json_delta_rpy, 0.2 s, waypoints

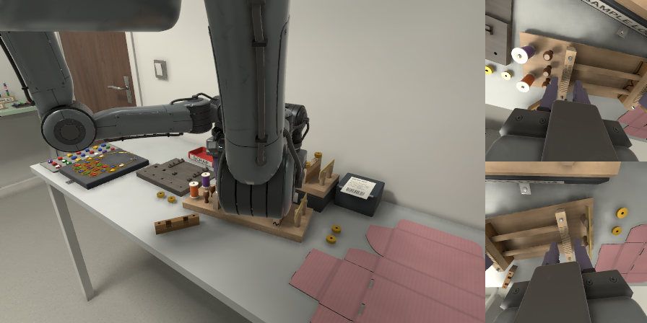R 441 -102 107, 0 -1 -100, 20 -98 1, 32. L 405 84 106, 0 0 -100, 19 -98 0, 32. Base. Camera -168 -400 503, 73 53 -42, 59 -81 1

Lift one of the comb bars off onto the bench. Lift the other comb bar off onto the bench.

{"right": {"position": {"x": -1.0, "y": 0.2, "z": -12.0}, "rotation": {"roll": 0.1, "pitch": -0.1, "yaw": 0.2}}, "left": {"position": {"x": -1.0, "y": 0.2, "z": -11.0}, "rotation": {"roll": 0.1, "pitch": -0.1, "yaw": -0.1}}, "base": {"forward": 0.1, "left": 0.2, "turn_left": 0.0}}
